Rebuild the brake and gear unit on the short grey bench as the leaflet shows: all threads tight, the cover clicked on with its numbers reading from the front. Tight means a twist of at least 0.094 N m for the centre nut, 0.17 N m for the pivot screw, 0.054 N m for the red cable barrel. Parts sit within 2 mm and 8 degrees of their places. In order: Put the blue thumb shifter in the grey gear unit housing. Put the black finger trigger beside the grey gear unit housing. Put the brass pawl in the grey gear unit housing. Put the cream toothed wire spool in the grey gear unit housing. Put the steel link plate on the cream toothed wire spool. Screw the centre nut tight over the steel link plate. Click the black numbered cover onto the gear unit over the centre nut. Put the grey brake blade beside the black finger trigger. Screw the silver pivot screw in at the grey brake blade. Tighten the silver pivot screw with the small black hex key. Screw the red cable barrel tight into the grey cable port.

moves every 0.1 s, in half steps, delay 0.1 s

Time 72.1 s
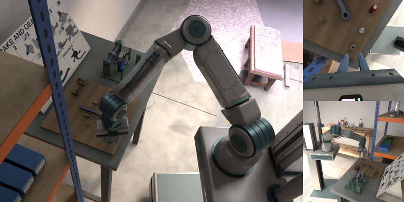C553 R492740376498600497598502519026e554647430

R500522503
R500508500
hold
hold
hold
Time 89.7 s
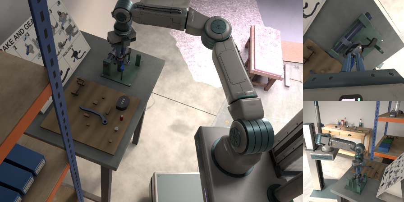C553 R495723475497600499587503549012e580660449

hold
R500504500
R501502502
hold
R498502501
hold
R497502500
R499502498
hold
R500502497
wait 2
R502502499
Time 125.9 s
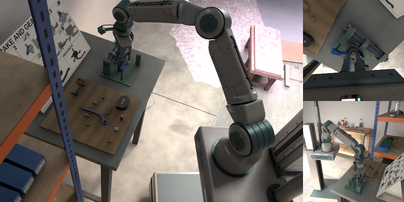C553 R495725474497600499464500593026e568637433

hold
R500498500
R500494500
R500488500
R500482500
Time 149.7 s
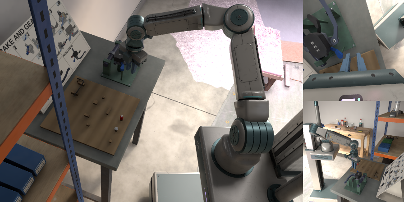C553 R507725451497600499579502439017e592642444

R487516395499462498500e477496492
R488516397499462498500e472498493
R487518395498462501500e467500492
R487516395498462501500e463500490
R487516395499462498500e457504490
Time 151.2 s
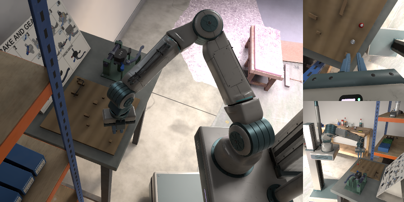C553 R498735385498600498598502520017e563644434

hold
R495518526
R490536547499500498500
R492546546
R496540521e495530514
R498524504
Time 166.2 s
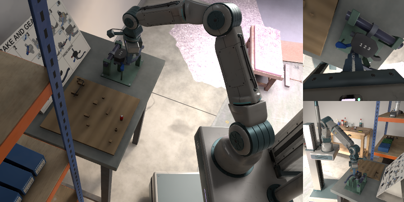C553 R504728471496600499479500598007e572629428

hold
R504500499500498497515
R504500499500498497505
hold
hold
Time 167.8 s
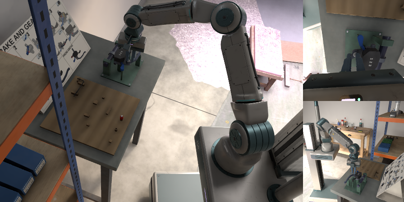C553 R505726470497600500400497506012e580633435

R500500500499374498500
R499500498500374500500e519530526
R499500498502374499500
R499500498502374499500e518532524
R497500500502376499500
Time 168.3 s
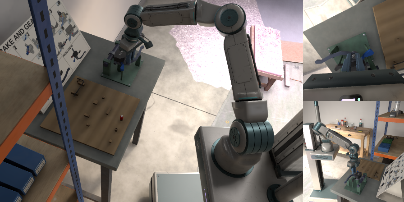C553 R506726470497600499448498414012e585640441

R500500500500376500500e517532522
R500500500500374500500
R499500498500374500500e513532518
R500500500502374499500
R500500500502374499500e509532516
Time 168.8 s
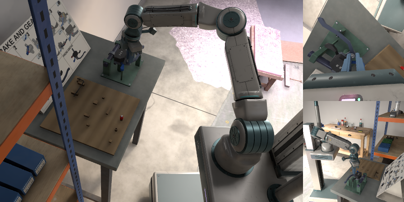C553 R505726470497600499552501414012e589648446

R499500498502374499500
R497500500500374500500e506532515
R496500501500374500500
R496504501502374499500e504532512
R497510500502374499500
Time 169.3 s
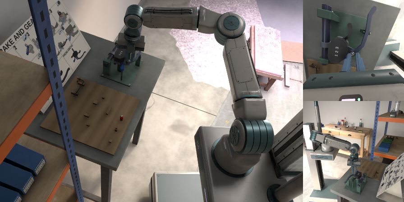C553 R505726470497600499600503506012e591655450

R499512498500400500500
R500506500500446500500
hold
hold
hold
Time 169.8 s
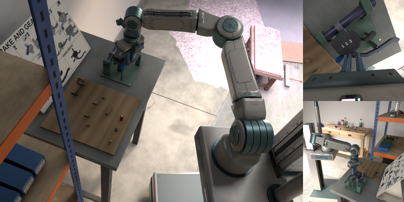C553 R505727471497600500574503568012e591659451

R500500500500502500488
hold
R500500500500500500500
hold
R500500500500508500500e497506502
R500500500500548500500e497498500
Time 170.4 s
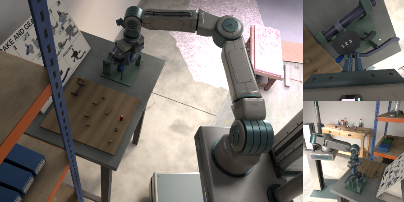C553 R505727471497600500575502566007e591660451

R500500500500594500500
R500502500500620500500e493476490
R501502502500626500500
R501502502500626500500e494476489
R503502500500626500500
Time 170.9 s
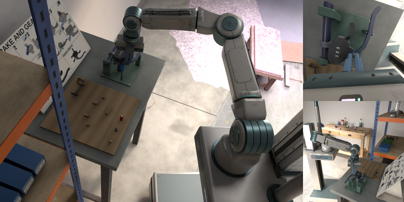C553 R504727470497600500599503488007e590656450

R504502502500626500500e494476489
R504502502500626500500
R506502501499626498500
R506502501499626498500e488472484
R507502500499626498500
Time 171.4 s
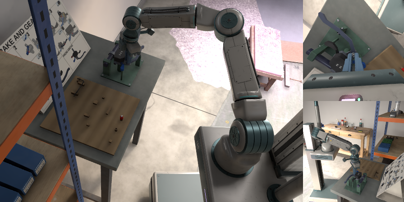C553 R504727471497600500535501407007e587648446

R507502500497626500500e488474484
R509502498497626500500
R509502498499626498500e486474481
R508502497499626498500e483474480
R508502497498626497500e482474479
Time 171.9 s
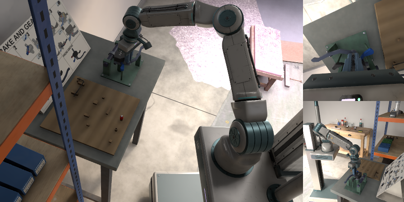C553 R504728471496600500434498425007e584641442

R508502497496626498500e479474478
R508502497497626500500e479474476
R508502497499626498500e479476476
R508502497499626498500e478476474
R505502496497626500500e476478475
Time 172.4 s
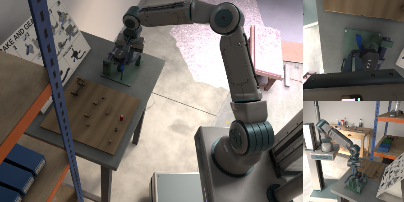C553 R504728471496600500403496525007e579635436

R505500496497626500500
R505500496497626500500
R503500498499618498500e476484475
R503500498499578498500
hold
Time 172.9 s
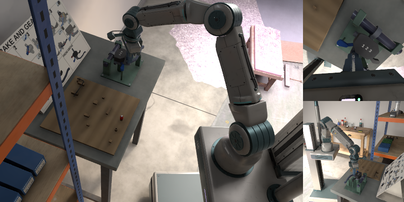C553 R504728471497600500473499596007e573630430

R503500500500506500500
hold
hold
R502500499500498500514
R502500499500498500505
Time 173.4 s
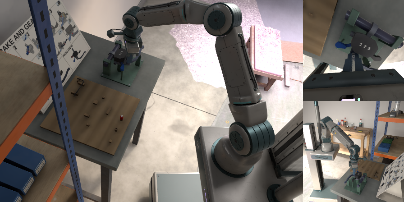C553 R504728471497600500480500598009e572629429

hold
hold
R500498500500474500500
R504494499502428499500
R507492500502390499500e527510522
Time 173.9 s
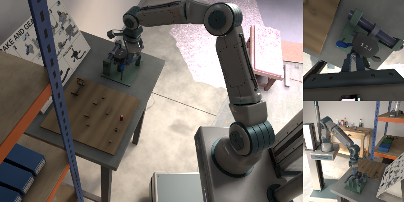C553 R504728470497600500468499595012e573629429

R506492498500376500500e530516527
R503494498499374498500e529520528
R504496495500374497500
R499498498502374499500e522524526
R500500500500374500500
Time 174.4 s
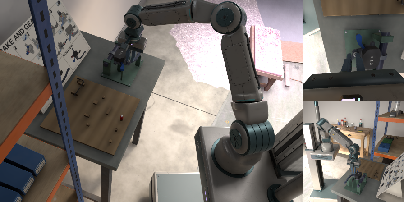C553 R505726470497600500402497518012e579633435

R500502500500374500500e523530528
R499500498502374499500
R497500500502374499500e518530524
R499500498500374497500
R500500500499374498500e518534524
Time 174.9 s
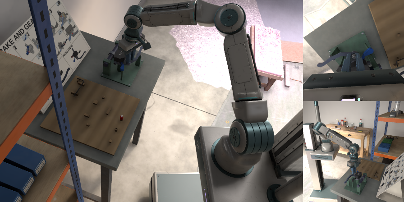C553 R505726470497600500439498421012e585639441

R499500498500374500500
R500500500500374500500e517532520
R500500500502374499500
R499502498502376499500e512534519
R499500498502376499500
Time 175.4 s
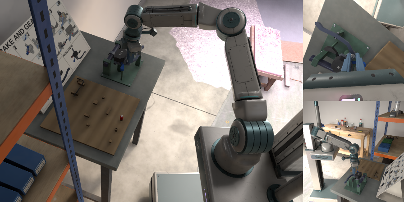C553 R505726470497600500542501409012e588647446

R500500500500374500500
R498500501500374500500e508530514
R497500500500374500500
R496502501502374499500e504532512
R496504501502374499500
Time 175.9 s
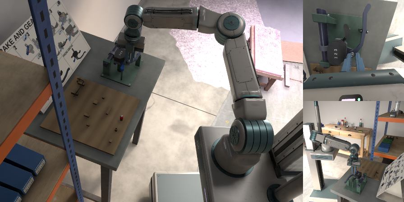C553 R505726471497600499600503495012e591654449

R497510500502374499500e501532512
R497510500500400500500e502526509
R499506498500446500500
hold
R500500500
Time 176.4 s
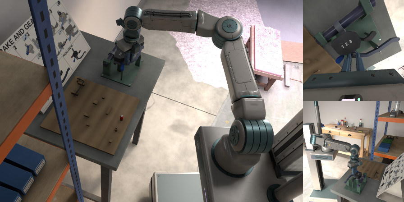C553 R505727471497600500574502567012e591661452

hold
hold
hold
R500500500500500500488
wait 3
R500500500500526500500
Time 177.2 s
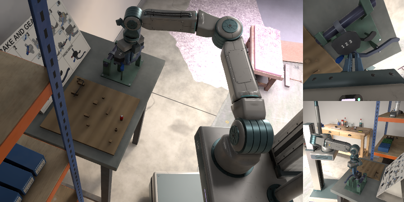C553 R505727471497600500574502567007e591661452

R500500500500572500500e498490497
R500502500500610500500
R500502500500624500500
R503502500498626501500e493474490
R503502500498626501500
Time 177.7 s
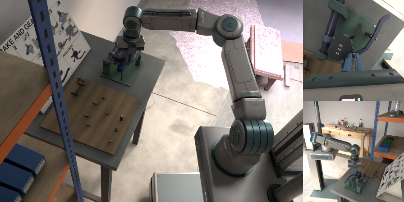C553 R504728471497600500599503510007e590657450

R503502500500626500500e494476489
R503502500499626498500
R506502501499626498500e490474487
R506502501499626498500
R506502501499626498500e489474486
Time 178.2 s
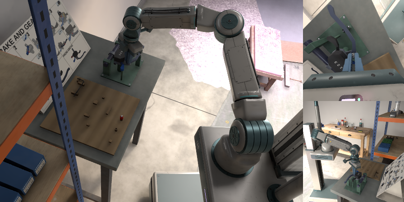C553 R504728471496600499555502416007e588650447

R507502500499626498500
R507502500499626498500e488474484
R506502498499626498500
R506502498499626498500
R508502497497626500500e484472479
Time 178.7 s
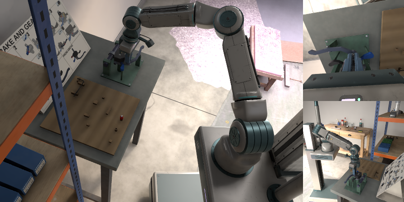C553 R504728471496600500451498413007e585643443

R508502497497626500500e486476481
R508502497497626500500e482476479
R508502497499626498500e478476477
R506502498499626498500e478476477
R506502498497626500500
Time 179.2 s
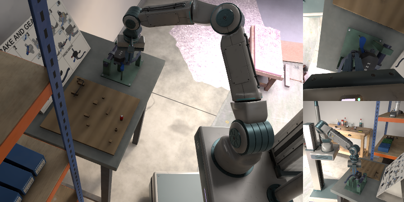C553 R504728471496600500400496503007e580636437

R506502498497626500500
R506500498497626500500e475480474
R504500499499626498500
R504500499499600498500
R504500499499554498500
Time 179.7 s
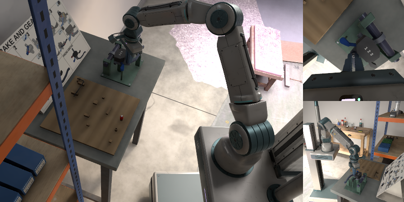C553 R504728471496600500457499590007e574631431

hold
hold
R503500500500500500515
R503500500500500500505
R502500499500490500500e505504506
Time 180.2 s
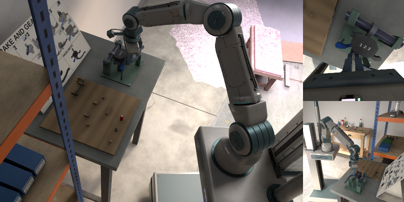C553 R504728471497600500480500598021e572629429

R503496498500450497500e515508514
R503494498502406499500
R503492498502380499500
R503492498500374500500e529516526
R504494495499374498500e530522530
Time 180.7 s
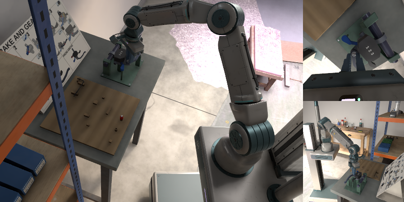C553 R505727471497600500433498574013e576631432

R502498499499374498500
R498500501502374499500e522526526
R497502500502374499500
R502500499500374500500e524528525
R500500500500374500500
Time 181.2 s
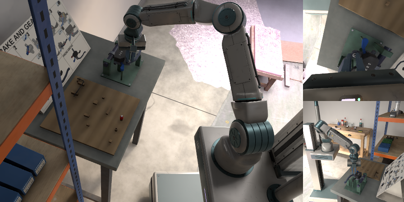C553 R505726470497600500403497474012e582637439

R500500500500374500500e520530523
R500500500502374499500
R499500498502374499500e516532521
R499500498502374499500
R499500498500374500500e514532519
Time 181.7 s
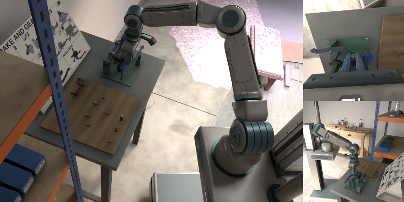C553 R505726470497600500478499402012e587644444

R500500500502374499500
R500500500502376499500e510532517
R499500498502374499500
R499502498499374498500e509534516
R498500501500374500500
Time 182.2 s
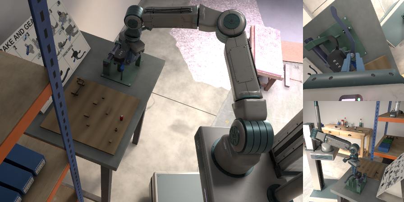C553 R505726470497600500576502436012e590651448

R497500502500374500500e504530512
R496502501502374499500
R496508498502374499500e501532512
R496510498502382499500e503532510
R500508500500422500500
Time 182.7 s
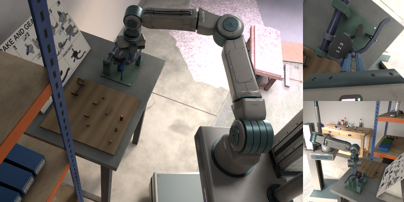C553 R505726471497600500592503538012e591658451

hold
hold
hold
R500500500500500500488
hold
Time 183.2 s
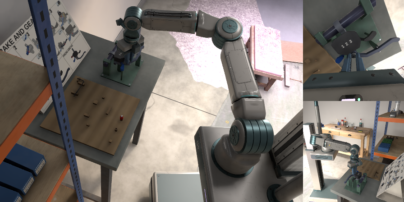C553 R505728471497600499574503567012e591661452

hold
hold
R500500500500508500500
R500502500500550500500
R500502500500594500500e495482494
R500502500500620500500
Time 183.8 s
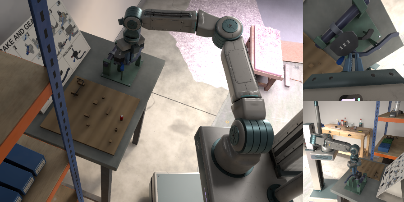C553 R505728471497600500587503550007e591660452

R500502500500626500500e494478492
R501502502500628500500
R503502500498628501500e496476491
R503502500498628501500
R504502502500626500500e492476489
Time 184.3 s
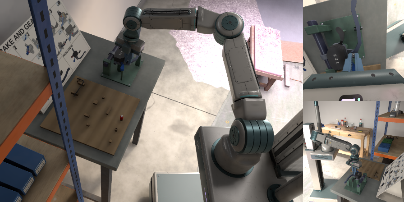C553 R504728470496600500584503446007e589654449

R506502501499626498500
R506502501499628498500
R507502500499628498500e488472484
R507502500499628498500
R506502498497626500500
